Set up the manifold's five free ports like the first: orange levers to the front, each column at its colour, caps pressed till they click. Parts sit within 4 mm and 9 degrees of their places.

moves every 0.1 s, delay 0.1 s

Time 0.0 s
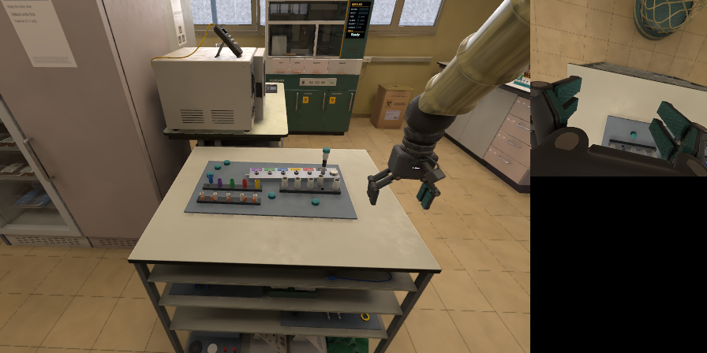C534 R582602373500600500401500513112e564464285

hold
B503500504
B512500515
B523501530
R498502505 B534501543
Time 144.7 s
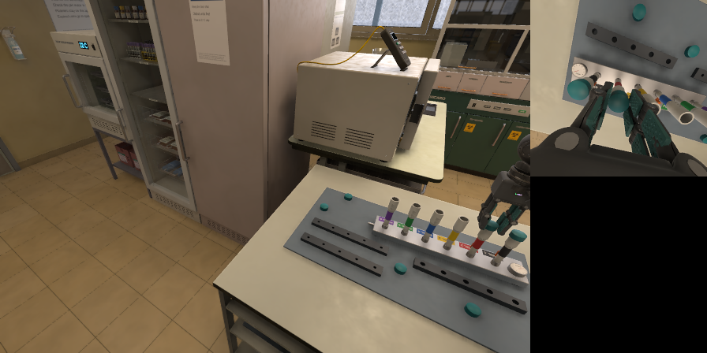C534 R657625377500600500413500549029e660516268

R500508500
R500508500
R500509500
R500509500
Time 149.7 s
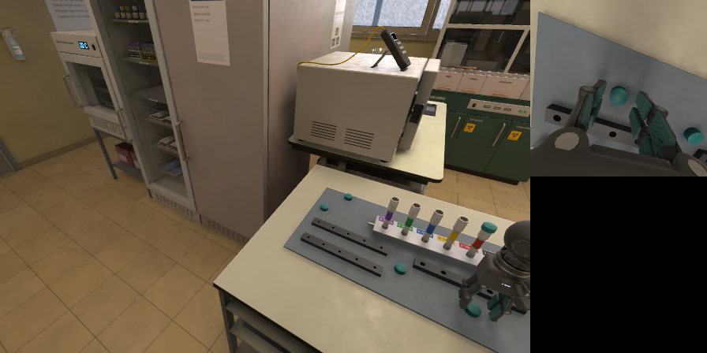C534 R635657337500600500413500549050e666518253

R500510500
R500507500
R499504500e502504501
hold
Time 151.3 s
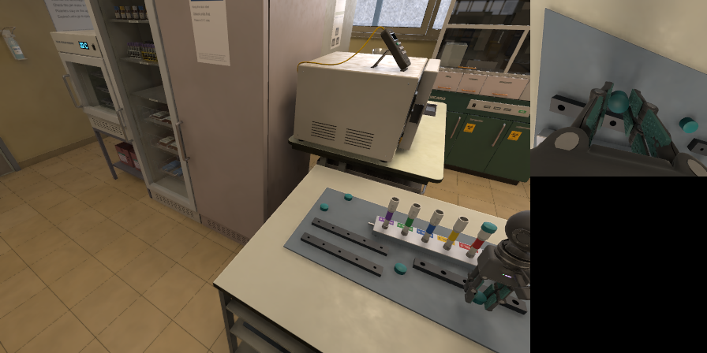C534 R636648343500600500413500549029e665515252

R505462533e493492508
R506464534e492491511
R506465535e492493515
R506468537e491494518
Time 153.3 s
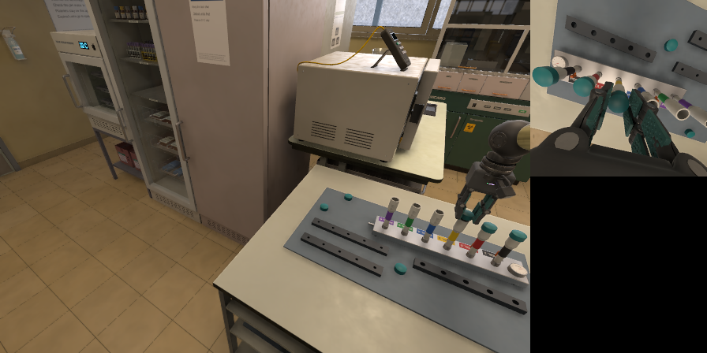C534 R644622384500600500413500549029e655512275

R499508500
R500509500
R500509500
R499508500
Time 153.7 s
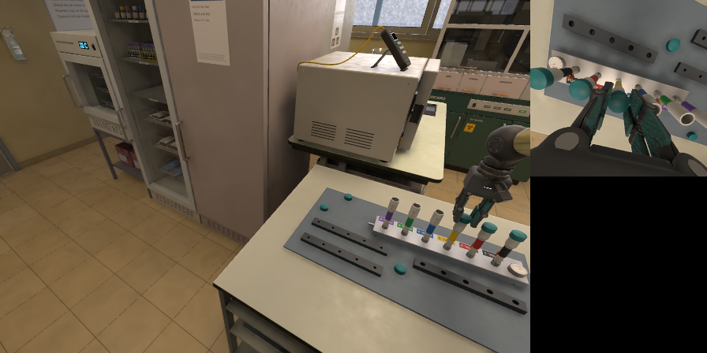C534 R644625384500600500413500549029e655513277

R499507499
R499508499
hold
R500509500
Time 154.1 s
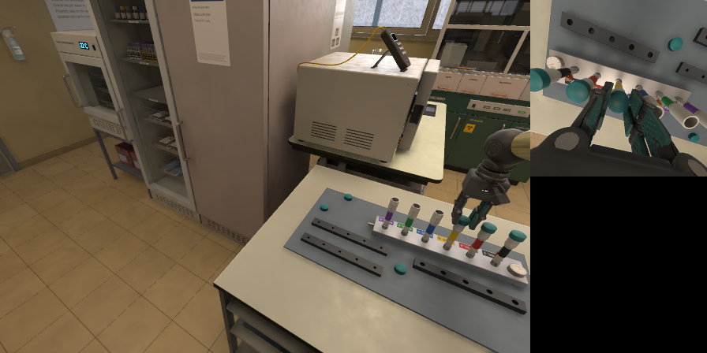C534 R644627384501600500413500549029e655513278

R501510500
hold
hold
R500508499
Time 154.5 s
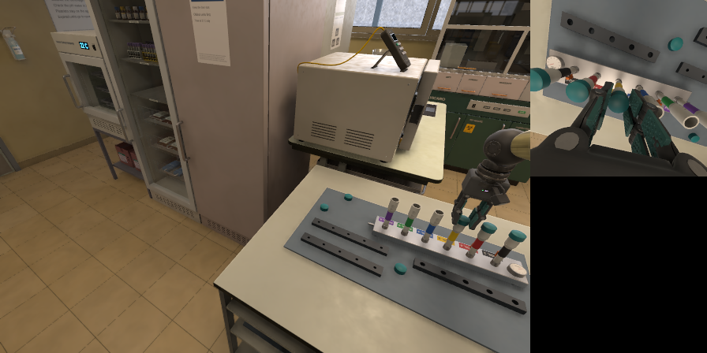C534 R644627385501600500413500549029e655513278

R500506499500500500512
R500504500
R500500501500500501512
R499496500
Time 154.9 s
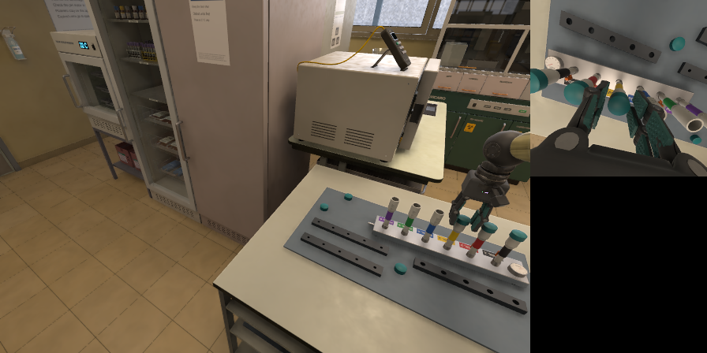C534 R644628384500600500413500549044e654513278

R498494499
R499484500
R498471499e498490490
R490461496500502499500e496484486
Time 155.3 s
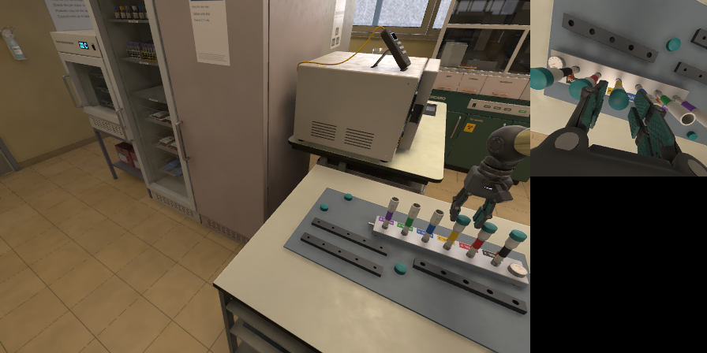C534 R644621384500600500413500549046e654511275

R479462492500504499504
R466484488500506500500
R457511484500507500500
R457528484500507500500e489492508
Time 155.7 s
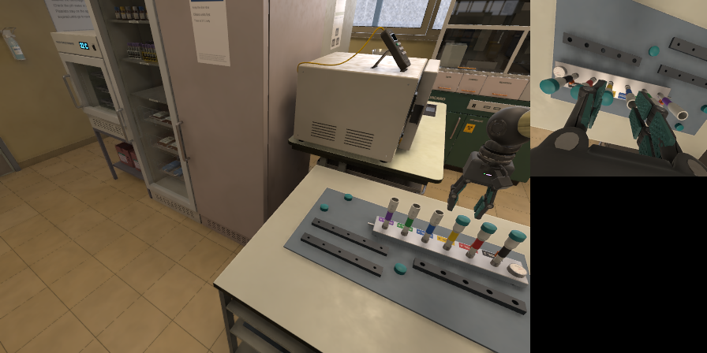C534 R633613380500600501416500555050e652505272

R460534485500507501500e490496513
R462538485500507501500e489498518
R463540486500506500500e487499522
R465542488500506500500e486502526
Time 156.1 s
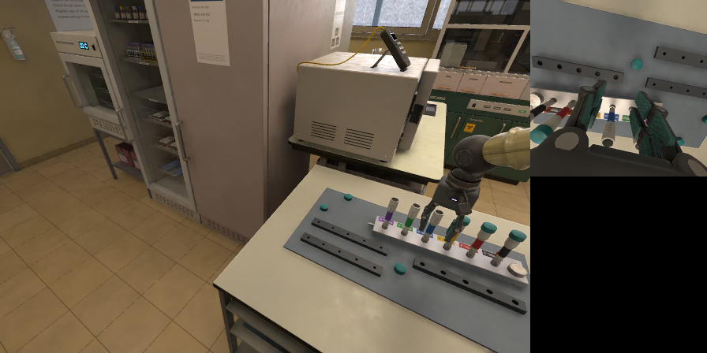C534 R616628373501600500423500563050e646501277

R469544488500506501500
R474544490500504501500
R480541492500503501500
R488532496e492510522
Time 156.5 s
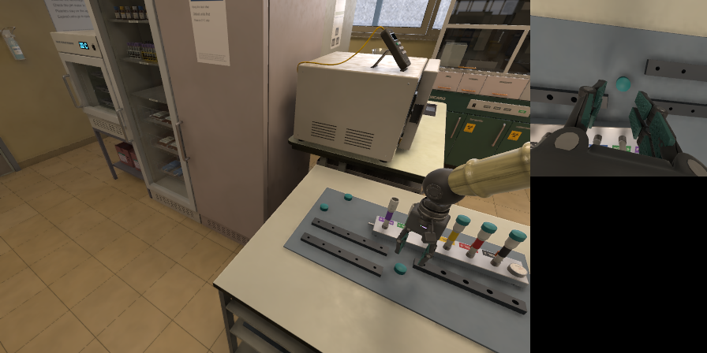C534 R603647368501600500428500569050e638502290

R495522498e498510514
R499511499e500506507
R500505499e500503502
Re500501500
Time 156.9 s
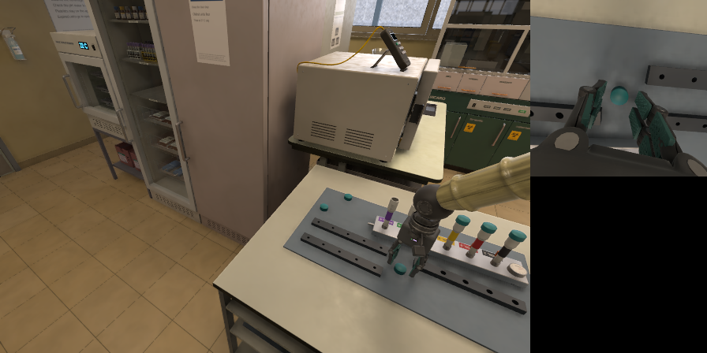C534 R601656367500600500428500570050e635506297

hold
hold
hold
hold
hold
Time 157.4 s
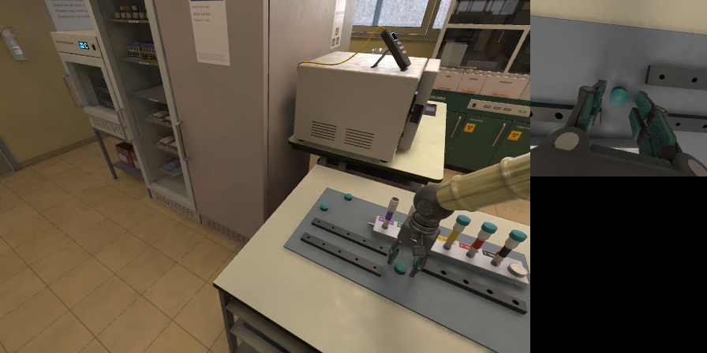C534 R601656367500600500428500570050e636506297

R499504501
R499509501500501500500
R499512500
R500511500e500506507
R500507500e501505504
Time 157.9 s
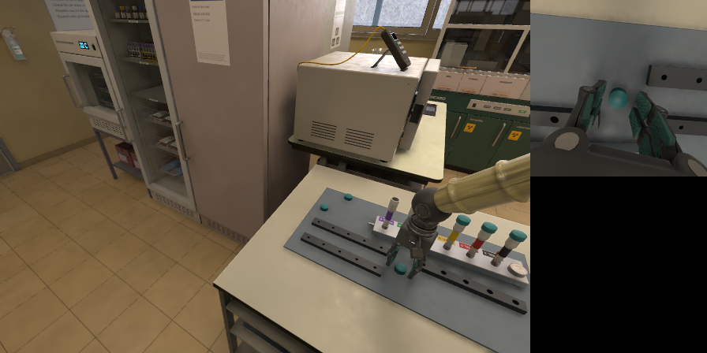C534 R601659367500600500429500570050e635507299

R500504500e500503503
Re499502502
hold
R499500500500500500469
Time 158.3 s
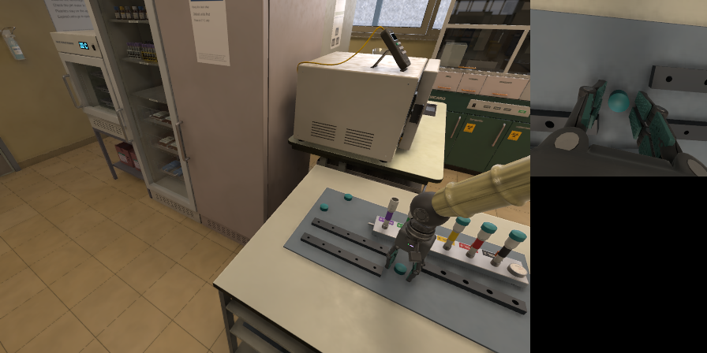C534 R601662368500600500429500570050e635509301

hold
R500500500
hold
R500497499
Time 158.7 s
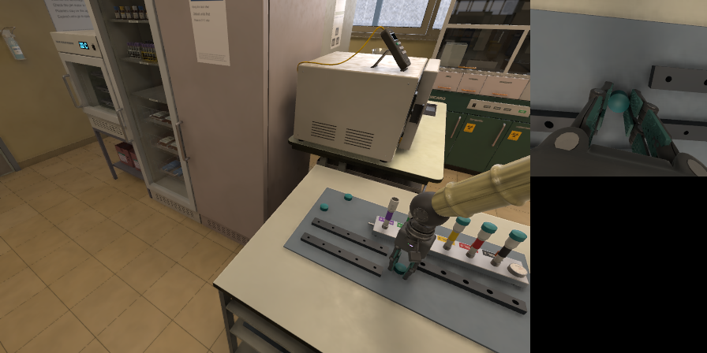C534 R601662368500600500429500570029e635509301

R500485500
R500471501e505488482
R504458504500498499500e509486474
R510452507500497500500e511487470
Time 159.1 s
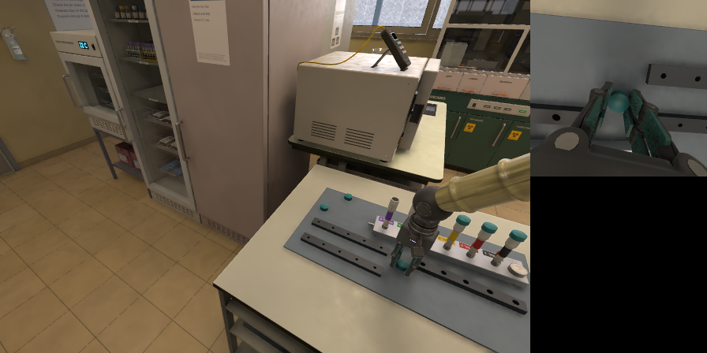C534 R602655368500600500429500570029e636506297

R516451512499496500500e513491471
R521454517499495500500e513496476
R525458521500494500500e512500482
R528461523500493499500e511503487
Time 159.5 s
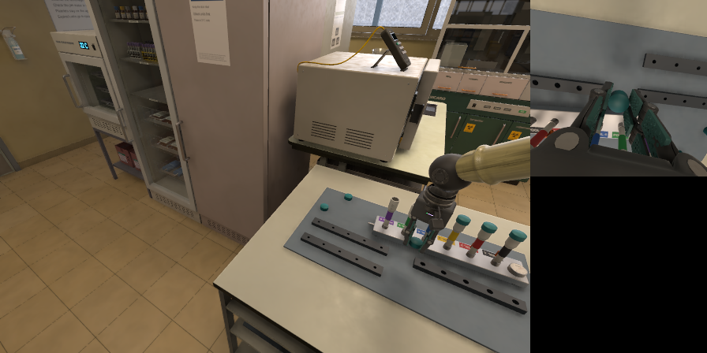C534 R608635373500600500425500566029e641501285

R531466525500492499500
R533470528500491499500
R533480528500491500500
R530491525500492500500
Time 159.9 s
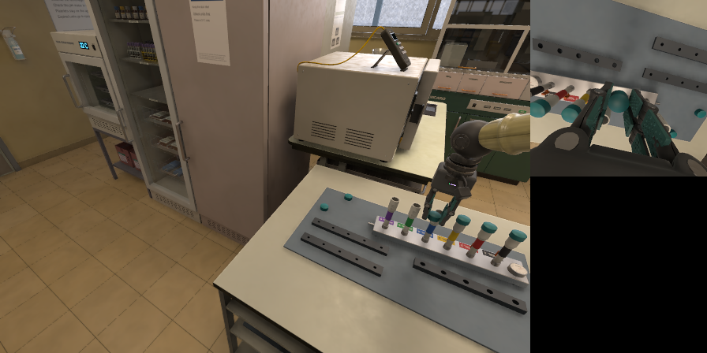C534 R621619384500600500417500556029e646504281

R520505516500495499500e505513509
R508512507
R501511501
R499505500
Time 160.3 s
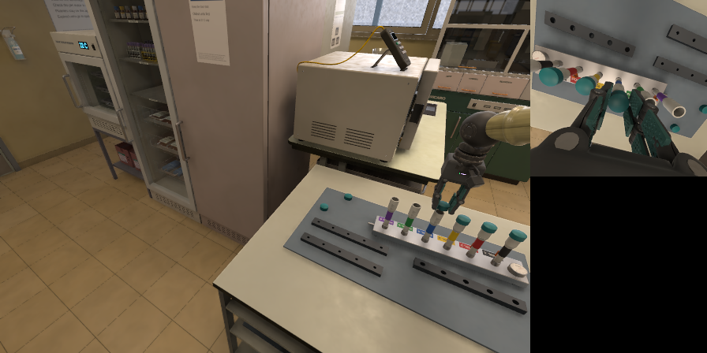C534 R630620391500600500413500549029e647509285

hold
hold
hold
hold
